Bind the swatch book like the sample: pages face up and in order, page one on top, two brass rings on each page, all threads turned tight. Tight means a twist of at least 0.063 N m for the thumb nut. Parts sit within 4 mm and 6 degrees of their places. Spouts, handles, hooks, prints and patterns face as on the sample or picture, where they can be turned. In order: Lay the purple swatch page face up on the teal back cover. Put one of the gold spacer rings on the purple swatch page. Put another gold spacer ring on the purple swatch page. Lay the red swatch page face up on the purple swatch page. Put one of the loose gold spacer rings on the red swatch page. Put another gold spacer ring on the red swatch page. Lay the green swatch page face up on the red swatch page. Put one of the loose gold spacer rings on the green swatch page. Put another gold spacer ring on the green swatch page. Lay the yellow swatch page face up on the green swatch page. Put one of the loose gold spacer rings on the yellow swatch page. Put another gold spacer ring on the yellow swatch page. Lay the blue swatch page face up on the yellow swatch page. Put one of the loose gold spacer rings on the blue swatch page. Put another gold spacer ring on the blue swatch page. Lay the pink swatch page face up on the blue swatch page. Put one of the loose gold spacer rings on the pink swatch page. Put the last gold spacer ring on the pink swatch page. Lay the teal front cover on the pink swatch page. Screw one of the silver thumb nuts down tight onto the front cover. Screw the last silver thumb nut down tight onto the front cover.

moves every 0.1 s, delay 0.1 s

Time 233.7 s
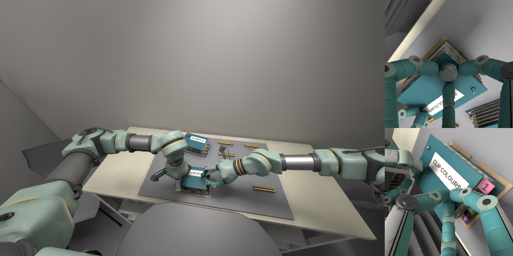C542 R514637319424564511563577491005t500489647i509505647m491505647e618570287 L485638316501600500405501531031t500523632i520488633m480488632e415584319

L500500499500455500500t500495500i496503500m504503500
Li496503500
Lt500496500i495503500m504502500
L499500500500497500500t500497500i495502500m504502500
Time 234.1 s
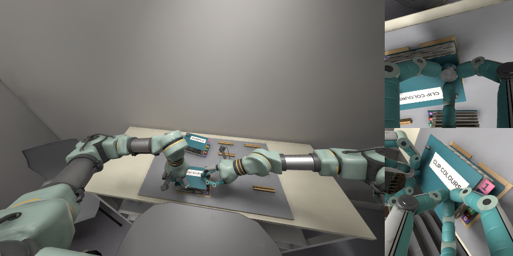C542 R514637319424564511563577491005t500489647i509505647m491505647e618570288 L485638316500600500401500484023t500519632i517490633m483490632e416590317

Rm498505502 Lt500497500i495502500m504502500
Lt500501500i499500499m501500500
Lt500499499i496502497m503502498
Lt500498498i495503496m504503497
L500500499500502500500
Ri500504501 L499499499500515500500m504502497
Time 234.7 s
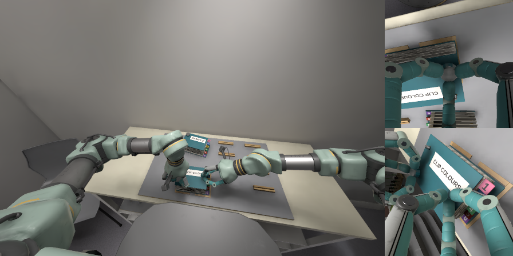C542 R514637319424564511563577491005t500489647i509505647m491505647e618570288 L485638316500600500402500482018t500517632i515492632m485492633e415591317

L499499499500532500500i494503497m505503497
L499499499500552500500t500497498m506503496
L499499499500566500500i494503496
L499499499500575500500t500496498i493504496m507503496
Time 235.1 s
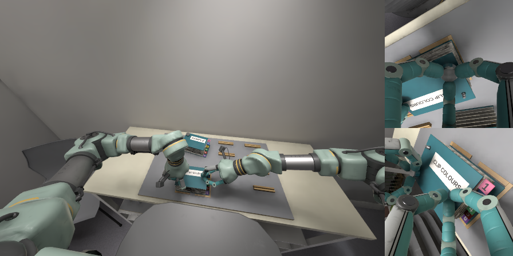C542 R514637319424564511563577491005t500489647i509505647m491505647e618570288 L485639316500600500401500517018t500517632i514492632m485492632e415588318

Rm498505501 L499499499500578500500i492504495m508504495
L499499499500580500500t500496497
L499499499500580500500
L499499499500581500500
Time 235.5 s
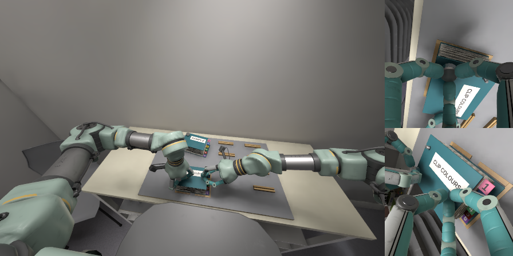C542 R514637319424564511563577491005t500489647i509505647m491505647e618570288 L485639316500600500446500584018t500517632i514492632m485492632e415579321

L499499500500581500500
L499499500500581500500
Rm499505502 L499499500500580500500
L500499500500580500500
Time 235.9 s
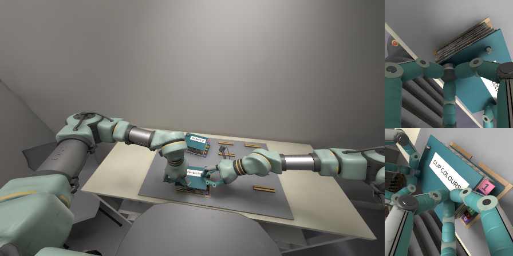C542 R514637319424564511563577491005t500489647i509505647m491505646e618570288 L485639316500600500530500595018t500517632i514492632m484492632e416570323

L500499500500580500500
L500499499500580500500
Rm499505501 L500499499500581500500
L500499499500581500500m509503494e510470504
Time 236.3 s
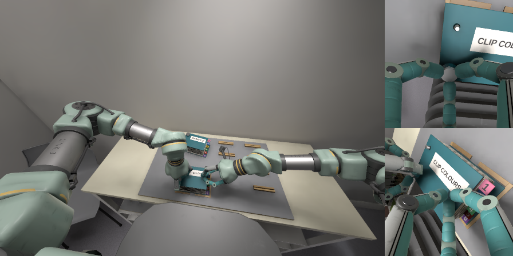C542 R514637319424564511563577491005t500489647i509505647m491505647e618570288 L485639316499600500592501540018t500517632i514492632m484492632e418562325

L500499499500581500500
R499501498 L500499499500580500500
L500499499500580500500
Rm500504501 L500499499500580500500
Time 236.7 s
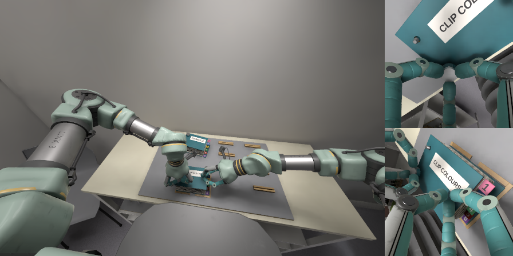C542 R514637319424564511563577491005t500489647i509505647m491505647e618570287 L485639316499600500590501456018t500517632i514492632m485492632e421553326

L500499499500581500500
L500499499500581500500
Ri500503501 L499499499500581500500
L499499499500580500500
